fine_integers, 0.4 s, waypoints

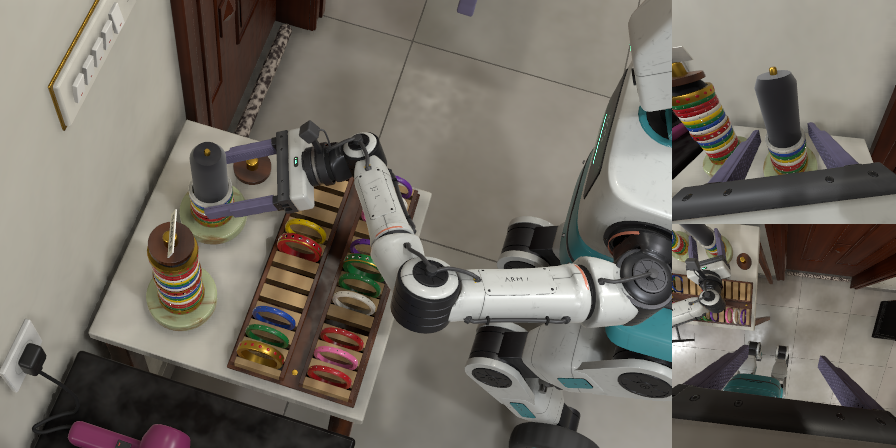R 408 -109 397, 0 0 -100, 0 -100 0, 128. L 712 229 105, 87 35 -35, 38 -93 0, 87. Base. Camera 337 941 1531, 10 -45 -89, -94 -33 6
40820,-10859,39719,-31410,4,-10,12800,71246,22916,10463,-23717,-4662,-16439,8696,0,0,0

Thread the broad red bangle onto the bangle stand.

40807,-10867,39727,-31410,5,-13,12800,67687,21554,12173,-25299,-8060,-13974,9297,-20,-1,0
